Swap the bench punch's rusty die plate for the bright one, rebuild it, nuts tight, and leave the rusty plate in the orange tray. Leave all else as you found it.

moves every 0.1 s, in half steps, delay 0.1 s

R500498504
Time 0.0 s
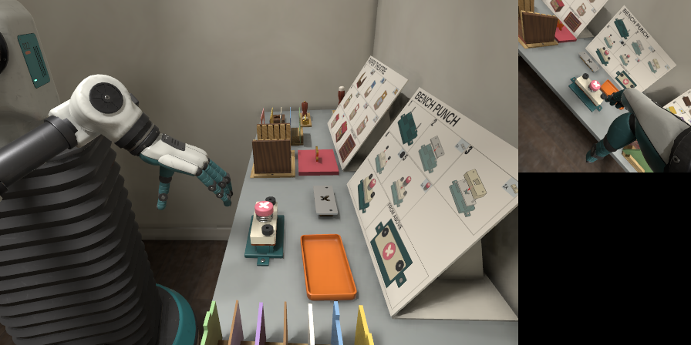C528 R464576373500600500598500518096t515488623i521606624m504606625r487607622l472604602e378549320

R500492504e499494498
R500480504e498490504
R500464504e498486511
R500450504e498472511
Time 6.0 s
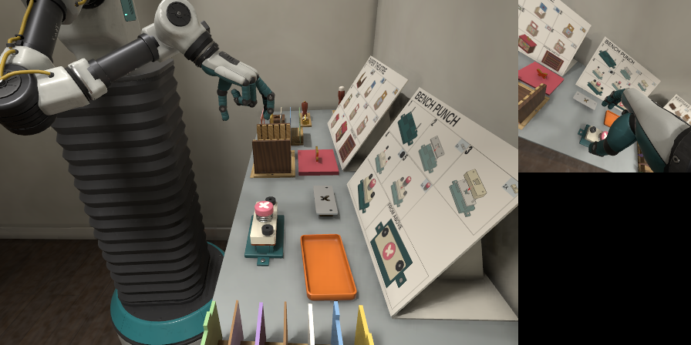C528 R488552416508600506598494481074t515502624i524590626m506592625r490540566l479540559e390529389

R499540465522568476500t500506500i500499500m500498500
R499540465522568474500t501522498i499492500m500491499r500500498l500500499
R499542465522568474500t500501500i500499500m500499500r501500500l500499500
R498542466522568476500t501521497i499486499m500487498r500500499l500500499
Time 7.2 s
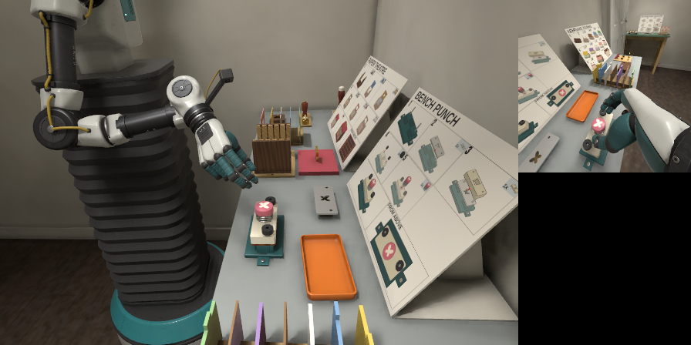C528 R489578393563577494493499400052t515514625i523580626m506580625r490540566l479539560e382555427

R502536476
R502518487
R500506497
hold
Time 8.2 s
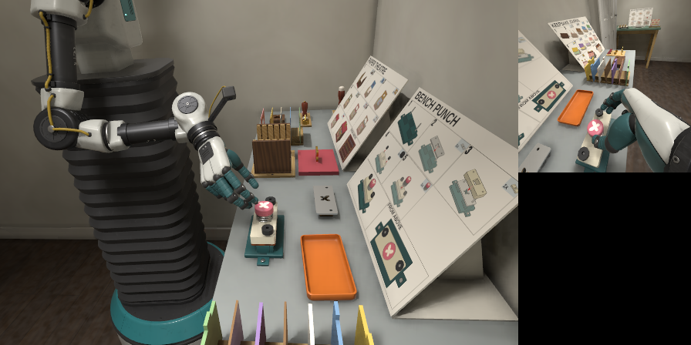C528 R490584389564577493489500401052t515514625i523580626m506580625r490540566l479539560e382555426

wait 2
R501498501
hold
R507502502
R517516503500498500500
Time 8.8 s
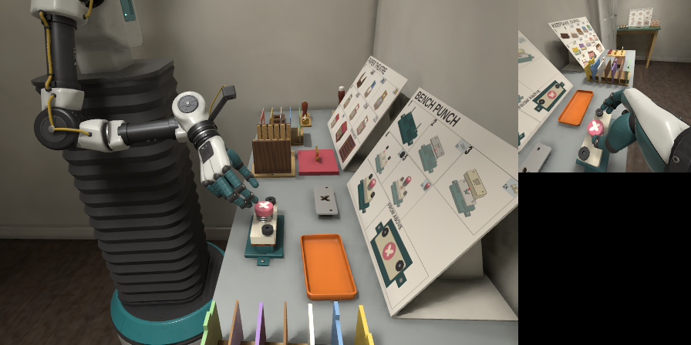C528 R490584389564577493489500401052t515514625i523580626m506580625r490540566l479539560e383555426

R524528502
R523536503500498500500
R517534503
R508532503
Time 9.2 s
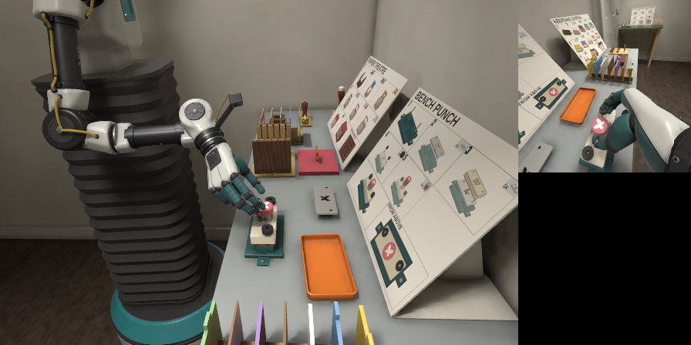C528 R494590390564577494491500400052t515514625i523580626m506580625r490540566l479539560e386557429

R501522501
R499512501
hold
hold
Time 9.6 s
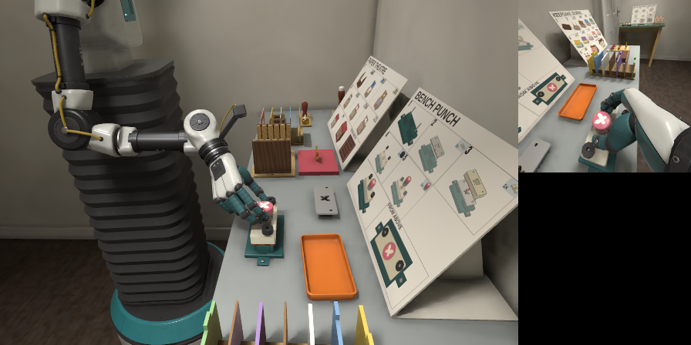C528 R494594390564577494491500400052t515514625i523580626m506580625r490540566l479539560e387557430

Rt500510500i500490500m500490500
Rt500513500i500488500m500488500
Rt500502500i500498500m500498500
Rt501505499i500499499m500499499r500500499l500500499
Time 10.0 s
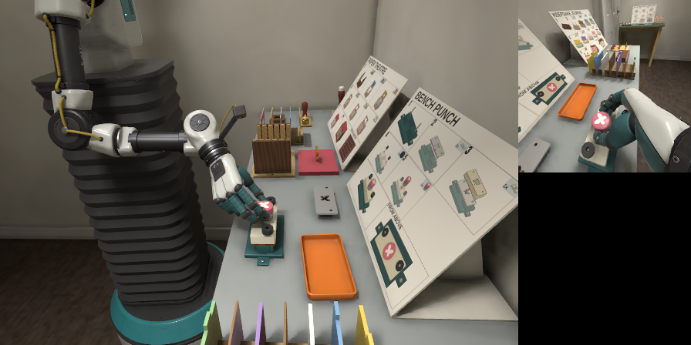C528 R494594389564577494491500400036t515521625i523572626m506572626r490540566l479539560e387557430

Rt501509498i500497499m500497498r500500497l500500497
Rt501517496i500491498m500492497l501500497
Rt501514497m500492498r500500497
Rr500500497l501501498
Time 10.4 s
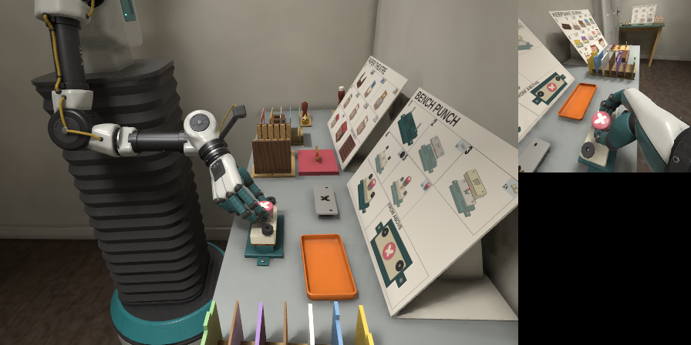C528 R494594390564577494491500400034t515524624i524572625m506572625r490540563l479539557e387557430

Ri499493499l501500498
Rr500500497l500500498
Rr500500497l500500498
hold
Rr500501497l500501498
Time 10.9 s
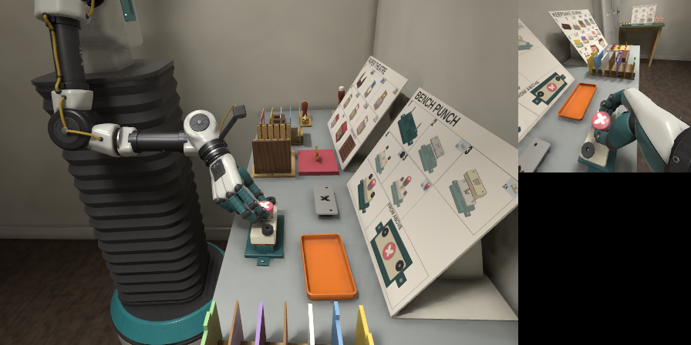C528 R494594389564577494491500400034t515523624i524571625m506572625r490540559l479540554e387557430

R500496503
R500488503
R500480503r499501499l500501499
R501472501
R501468501
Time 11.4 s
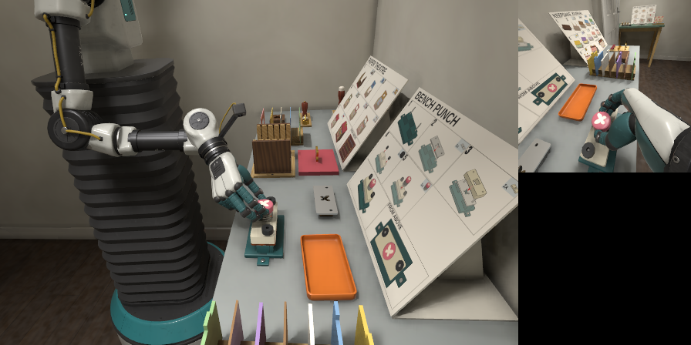C528 R494592390564577494491500400034t515523624i524571625m506572625r490541557l478541552e387557429

R500456494r500502499l500500499
R500444486
R498450455
R495470419
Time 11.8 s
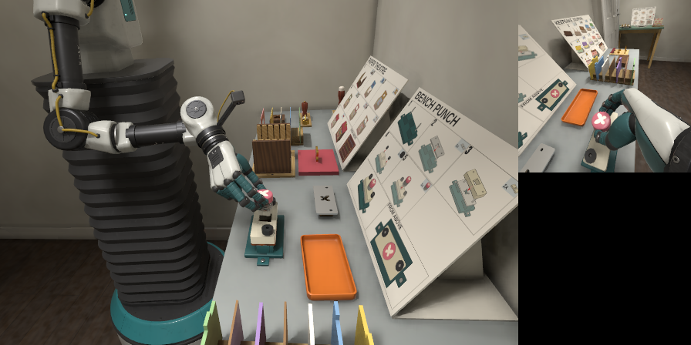C528 R494583387564576494491500400034t515523624i524571625m506572625r490543556l478542551e386554422

R492488394
R493494388
R492506394
R494518401
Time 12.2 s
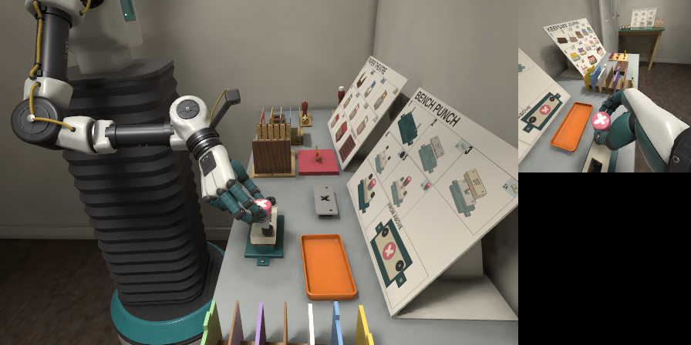C528 R493582367564577494491500400034t515523624i524571625m506572625r490543556l478541551e384542403

R494548431
R498576463
R499586493
R500572503
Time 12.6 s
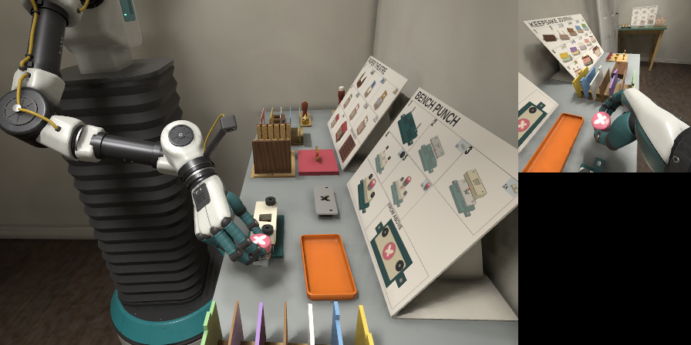C528 R492593354564577495491501400034t515523624i524571625m506572625r490543556l478541551e388544405

R500548506
R500532506t502512498i499494499m500495499
R500514503t501505499i500498499m500498499
R500506503t500499500i500501500m500501500
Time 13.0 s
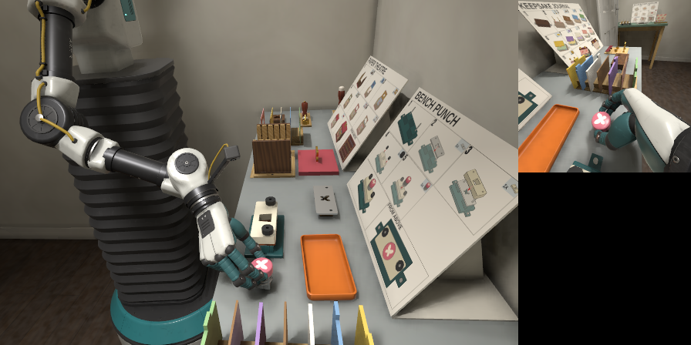C528 R492602354564577494491500400034t515523624i524571625m506572625r490543556l478541551e390547409

Rt500497500i500503500m500503500
Rt500495500i500505500m500505500
Rt500493500i500507500m500507500r500498503l500499503
Ri500505500m500504500r500497504
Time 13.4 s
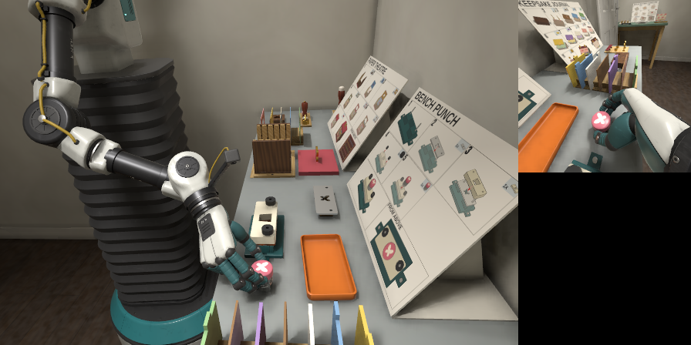C528 R492603354564577494491500400042t515519624i524575625m506576625r490543556l478541551e390547409

Ri500502500r500498506l501498506
R500488503t500499500
R500468503l500500503
R501444504500502503500t500506500i500495500m500495500r500500504l500500503
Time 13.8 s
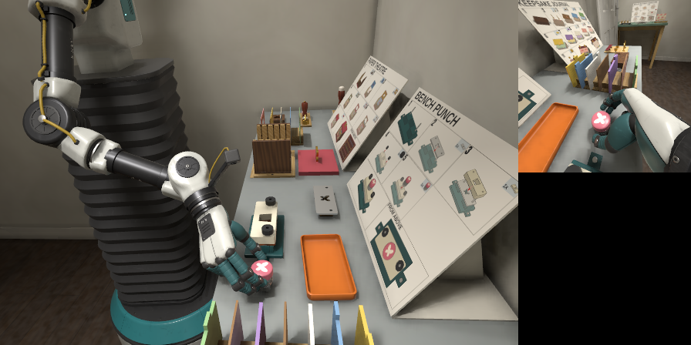C528 R492602354564577494491500400049t515515624i524579625m506579625r490540562l479539557e390547408

R504426516503506509500t500505500
R508428528507514519500t500505500i500495500
R513450543512526533500t500501500i500499500m500499500
R519474551517536547500t500504500i500498500m500498500l501500500
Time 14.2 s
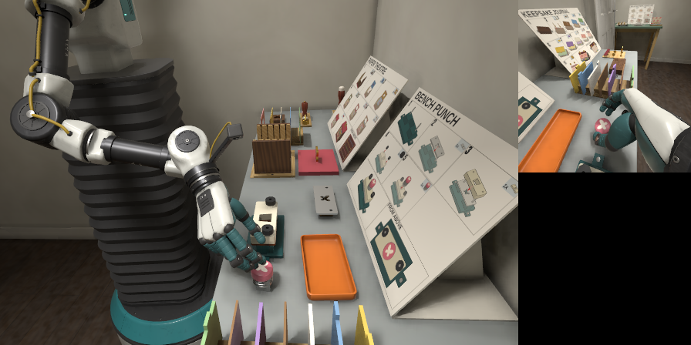C528 R492590357557581492484502401040t515520624i524574625m506574625r490540566l478539559e393545406

R523488564521544557500t500502500i500498500m500497500
R525494573523546559500t500504500i499497500m500498500
R525500570521544557500t500499500i500499500m500501500
R521504560520540553500t500506499i500497499m500498499
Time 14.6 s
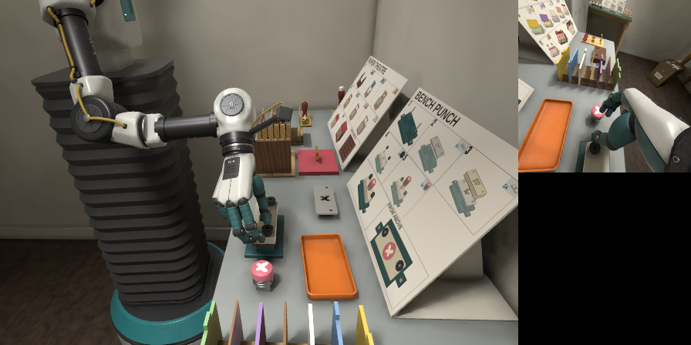C528 R495589369523597493455504411034t515523624i524571625m506572625r490540566l479539559e423548422

R512516541513528537500t500499500i501500500m500499500
R504528524508514520500
R497534508i500501501
R497528503t500502500i499497500m500498500
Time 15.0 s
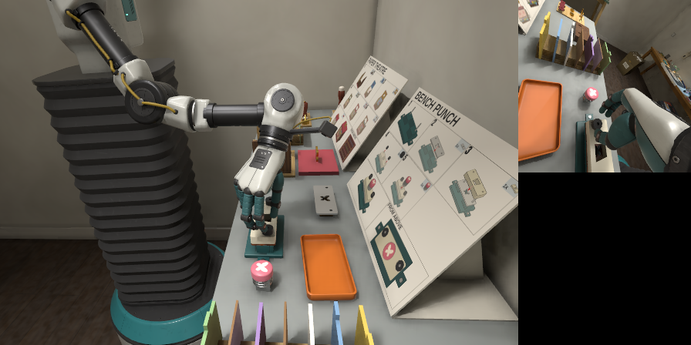C528 R497594376500600500441500420034t515523624i524571625m506571625r490540566l479539559e437543428

R497518503t500506500i499494500m500495500
Rt500506499i499497499m500498499
Rt500504500i500495500m500496500
R500496503t500503500i500496500m500496500
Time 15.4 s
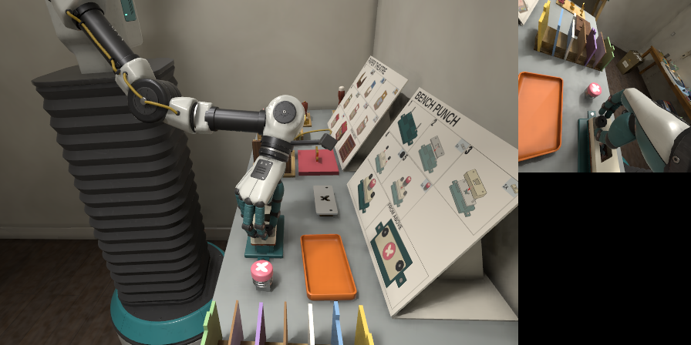C528 R497597376500600500441500420025t515528624i523567625m506568624r490540566l479539559e437543429

Rm500497501
Rt500503501i500501500m500496501
Rt500503500m500496500
Rt499500500i500498500m500499500
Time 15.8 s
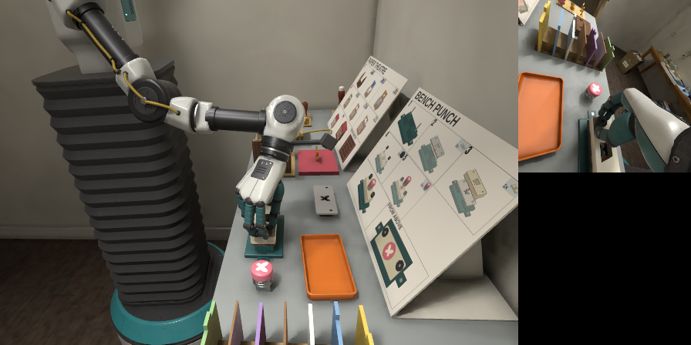C528 R497597376500600500441500420020t515530625i523565626m506564626r490540566l479539559e437543429

Rt500505498i500495499m500498498r500500499
Rt501507498i500494499m500497498r500500497l500500497
Rt501506498
Rt501507498i499495498r500500497
Rt501508498i499494498m500497499r500500497l501501498
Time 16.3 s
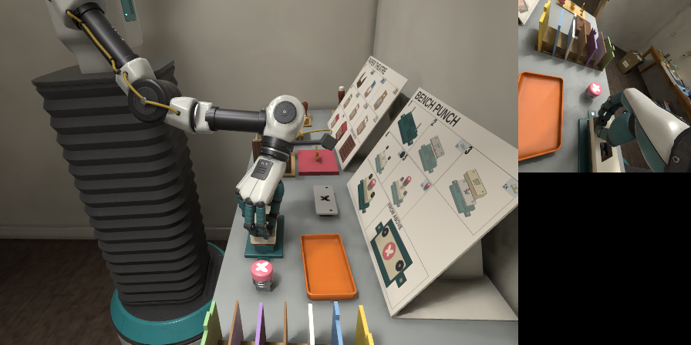C528 R497597376500600500441500420017t515532624i524564625m506562625r490540562l479540556e437543429

Rt501509498l501501498
Ri499493499m500496499r500500497l501501498
Rt501510497l500500498
Ri499492498m500495498r500501497l500500498
R497494503l500500498
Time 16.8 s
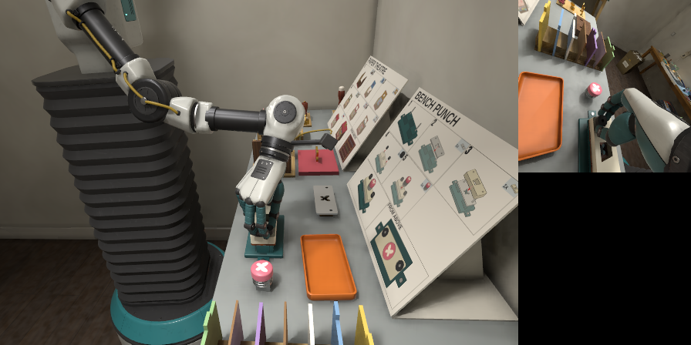C528 R497597376500600500441500420016t515532624i524564626m506562625r490540559l479540553e437543429

Rr500501498l500501498
hold
Rt501512496r500501499
Ri498492497l500501499
Rt501514496i498491497m500494498r499501499
R499494501500484500500r499501499
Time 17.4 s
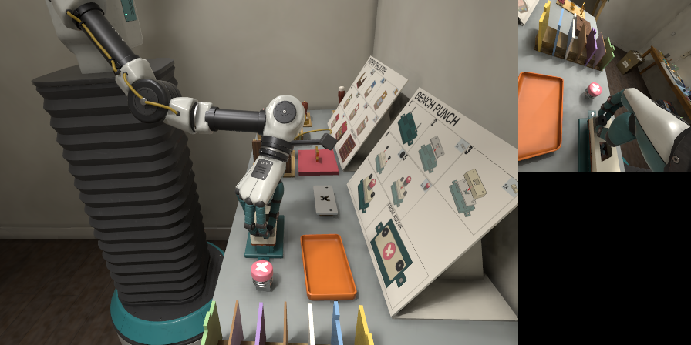C528 R497597376500600500441500420016t515532624i524564625m506562625r490542556l478542551e437543429

R497494500500442500500
R496494501499402499500t501512496m499495498
R496494501499382499500t501509498i499493499m499497499
R496494501500382500500t501510497i499492498
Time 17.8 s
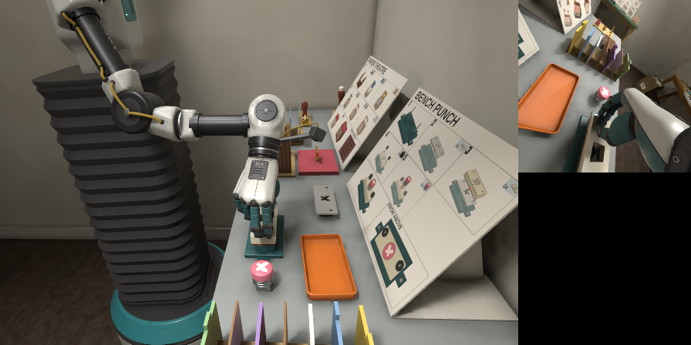C528 R496597376500600500491500400016t516532624i524564626m506561625r490543556l478542551e421550426

R499494501500380500500t500511497m500496499
R499494501500378500500t500513496i499490497m500495498
R499494501501380499500i498490497
R497494503501384499500
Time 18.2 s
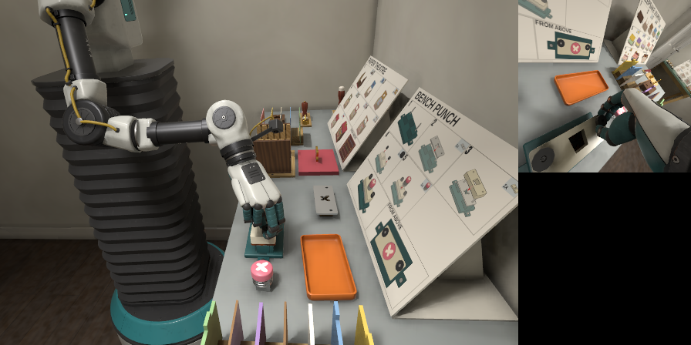C528 R496597376499600500567500426015t515533624i524564626m506562625r490543556l478542551e401549412

R497494503501394499500t501513496
R497494503501404499500
R499494501501412499500
R499494501503418500500
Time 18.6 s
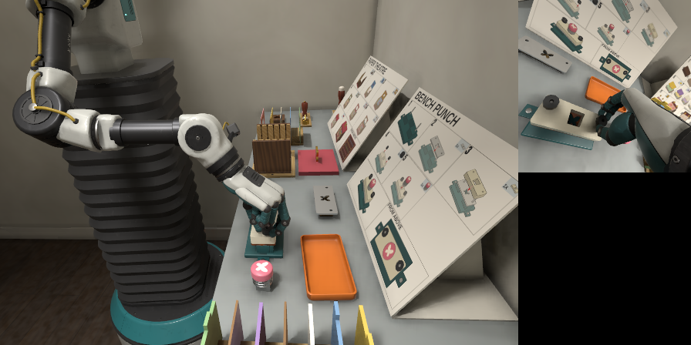C528 R496597376500600499599500485015t515533624i524564626m506562625r490543556l478542551e394538398

R499494501503422500500
R499494501503422500500
R499494501501424501500
R499494501501424501500
